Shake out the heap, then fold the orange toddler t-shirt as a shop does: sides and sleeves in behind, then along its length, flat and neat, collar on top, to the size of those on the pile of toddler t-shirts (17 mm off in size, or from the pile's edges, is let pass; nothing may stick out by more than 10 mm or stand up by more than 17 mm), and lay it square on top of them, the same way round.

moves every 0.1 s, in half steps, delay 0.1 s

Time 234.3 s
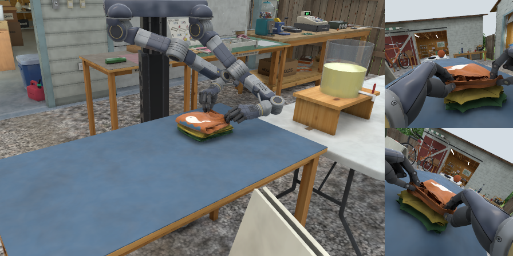C523 R525638629486584448449449431005t515538624i523557625m506558625r490541561l478540555e485570651 L546638601424564507552554566002t518460623i524441626m506446624r490460562l479460556e562599673

R500500504504494500500t499491501i501506501m500505500l500499503 L500500504504496496500t493512502i499498499m500488503l500501502
R500500502504494500500t500492501i500505501m500505500r500500502l500500502e500486494 L500498506504496496500t496510501m500491501r500499503l500500502
R500500502506496500500t500492501m500505500 L498498504504498498500t497511500i500495499m500494500r500500502
R500500504506496500500t500491501i500503500m500504500r500500502 L498500504504498498500t498510500i500497500m500498500
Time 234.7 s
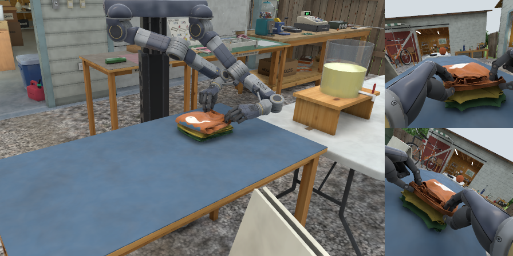C523 R526638630488586450452451428016t516533624i524563626m506564625r490541564l478540558e485568650 L547638601425565507551551569016t514468624i523438625m506436625r490460565l478460558e563600676

R500500504504494500500t499490501i500503500r500500502l501500501 L500500504504496496500t499511500i500496501m500498500l500500501
R500500504504494500500m500501500 L500500506504496496500i500497501
R502498504504496500500t499496500r500499501 L502500508504498498500t499508501m500499500
R504498506504496500500t500502500i500501500l500499501 L504500510504498498500t499507501m500499500
